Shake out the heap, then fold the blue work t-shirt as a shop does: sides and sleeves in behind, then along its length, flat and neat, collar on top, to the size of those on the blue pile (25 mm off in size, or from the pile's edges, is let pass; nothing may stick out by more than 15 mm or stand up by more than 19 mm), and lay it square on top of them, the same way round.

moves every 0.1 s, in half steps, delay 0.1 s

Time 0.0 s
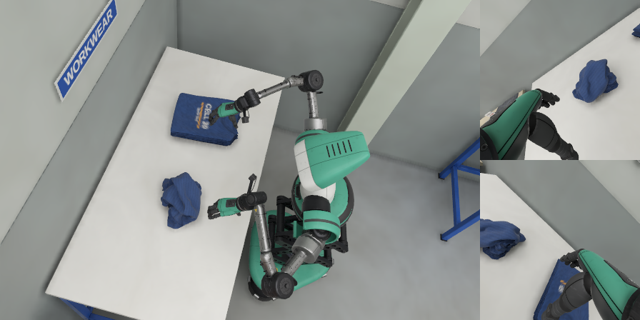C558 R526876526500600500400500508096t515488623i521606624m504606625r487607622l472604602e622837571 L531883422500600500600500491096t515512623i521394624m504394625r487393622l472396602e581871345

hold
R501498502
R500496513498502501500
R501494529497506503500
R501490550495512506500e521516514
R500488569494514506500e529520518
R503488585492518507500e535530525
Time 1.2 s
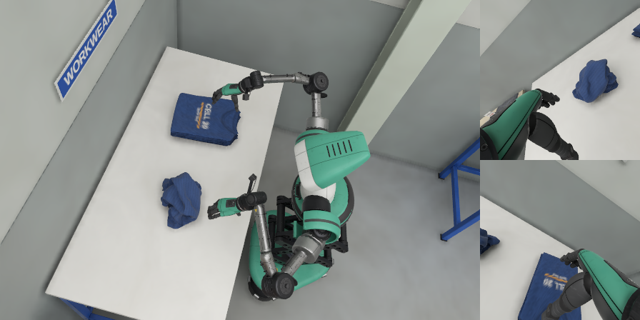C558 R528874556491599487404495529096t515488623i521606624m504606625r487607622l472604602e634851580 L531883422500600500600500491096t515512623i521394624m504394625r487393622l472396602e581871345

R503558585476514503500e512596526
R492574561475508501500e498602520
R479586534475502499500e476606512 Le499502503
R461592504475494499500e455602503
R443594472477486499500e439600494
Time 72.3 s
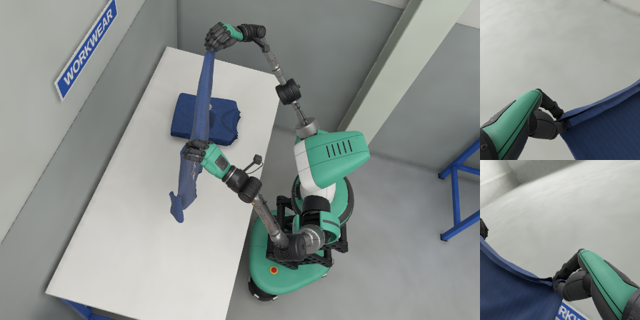C558 R505757520426538444470407477000t514539624i521549625m506549626r487547622l472549609e594830546 L497757418420539546533592480000t515463626i521448626m509448627r488453622l472451609e585830366

R552534499 L553530496e518534449
R549534495e541536565 L551532495e513536454
R546532494 L549532495e516532457
R549532495 L549534495e517532461
R549532497 L551532497e516534464
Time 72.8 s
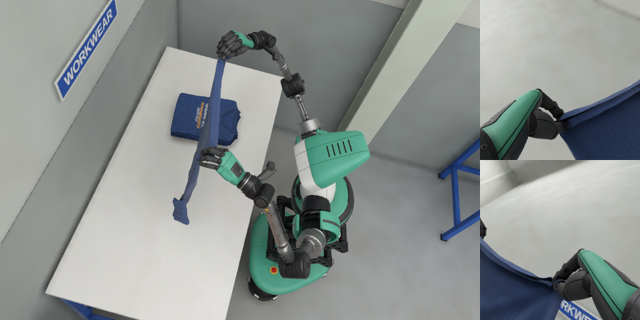C558 R517765520425537445471407477000t514539624i521549625m506549626r487547622l472549609e603840565 L508765417419538546533593481000t515463626i521448626m509448627r488453622l472451609e590838353

R549532497 L551530497e515532468
R549532497 L549530497
R541528496 L541526496
R524514497 L522514497
R497498499 L498498501
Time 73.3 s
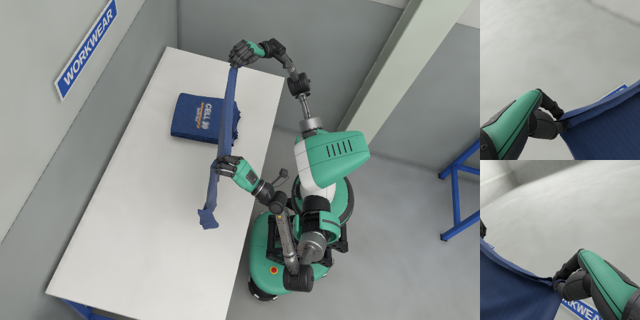C558 R529773519425537445471407478000t514539624i521549625m506549626r487547622l472549609e612848574 L520773416420538546533593481000t515463626i521448626m509448627r488453622l472451609e595846345

R472482504 L471482503
R455470503 L455470503
R451466505 L449466503
R451464505 L451466503
R453464504 L453466502
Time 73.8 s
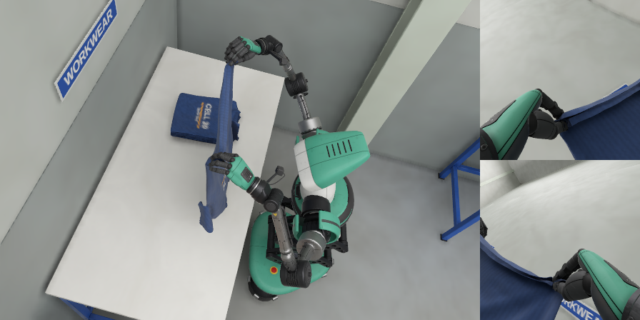C558 R522769520426538444470407477000t514539624i521549625m506549626r487547622l472549609e607844570 L514769417420539546534592481000t515463626i521448626m509448627r488453622l472451609e591843350

R453464504 L453466504
R453464504 L453464502
R453464504 L451464503e478470551
R453464504 L450466501e479470555
R457468503 L456470501e481474554
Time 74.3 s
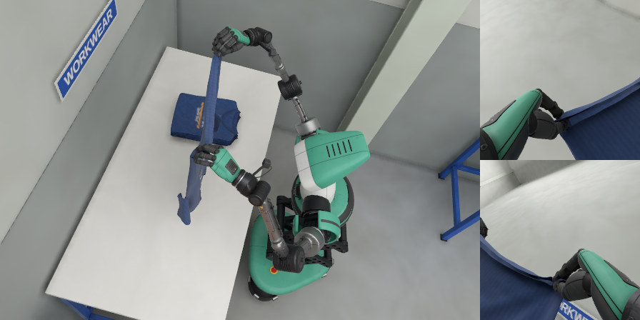C558 R510761521426538444470407477000t514539624i521549625m506549626r487547622l472549609e597835556 L502761418420539546534592480000t515463626i521448626m509448627r488453622l472451609e584836361

R475480499 L473480502e488484535
R496494499 L496494499
R522508504 L525508499
R541522504e529542587 L544522499
R551530503 L552528499
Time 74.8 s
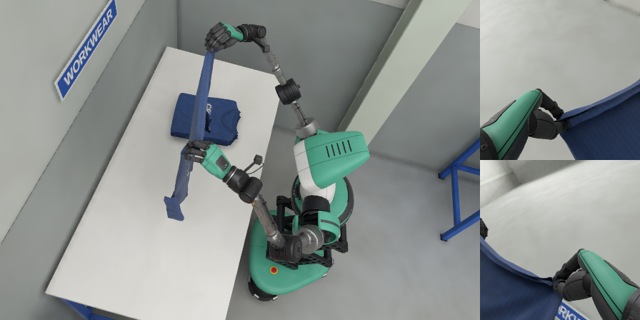C558 R506757520426538444470407477000t514539624i521549625m506549626r487547622l472549609e594830547 L497758418420538546533592481000t515463626i521448626m509448627r488453622l472451609e583833366

R552532499 L553530496
R549532495 L551530495
R546532494 L548532493
R532522496 L533522498
hold
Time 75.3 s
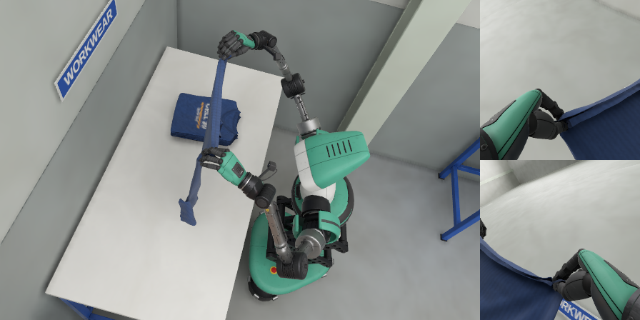C558 R518765520425537445471407477000t514539624i521549625m506549626r487547622l472549609e603841565 L509765417419538546533593481000t515463626i521448626m509448627r488453622l472451609e589840354

hold
hold
hold
hold
hold
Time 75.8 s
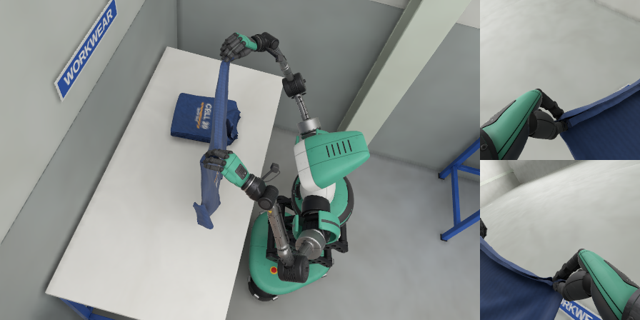C558 R519767520426537444470407477000t514539624i521549625m506549626r487547622l472549609e604842567 L511767417420538546533592481000t515463626i521448626m509448627r488453622l472451609e589841352

R504498501 L504496499
L502496499
hold
hold
hold
